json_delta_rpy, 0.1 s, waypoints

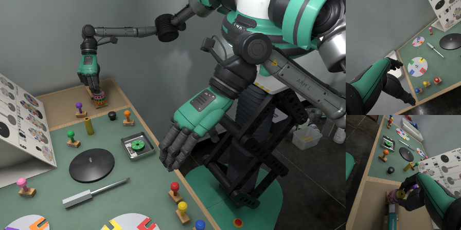R 511 -360 84, 0 0 -100, 42 91 0, 17, tips 13 29 124, 24 63 125, 6 60 125, -10 40 60, -21 40 54. L 448 288 268, 0 0 -100, -100 0 0, 96, tips 15 12 123, 21 -106 124, 4 -106 125, -12 -107 122, -28 -104 102. Base. Camera 648 613 640, -35 -71 -60, -89 46 -2

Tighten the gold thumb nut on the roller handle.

{"right": {"position": {"x": -0.4, "y": 0.3, "z": -0.3}, "rotation": {"roll": 0.3, "pitch": -0.3, "yaw": -16.6}, "grip": 0.03, "thumb": {"thumb_x": 4.2, "thumb_y": 19.8, "thumb_z": -6.0}, "index": {"index_x": -1.7, "index_y": -9.9, "index_z": -2.9}, "middle": {"middle_x": -0.4, "middle_y": -7.8, "middle_z": -3.0}, "ring": {"ring_x": -0.1, "ring_y": 0.1, "ring_z": -1.3}, "little": {"little_x": 0.3, "little_y": 0.1, "little_z": -0.7}}, "left": {"position": {"x": 0.0, "y": 0.3, "z": 0.5}, "rotation": {"roll": 0.1, "pitch": -0.1, "yaw": 0.0}}, "base": {"forward": 0.3, "left": 0.0, "turn_left": 0.0}}
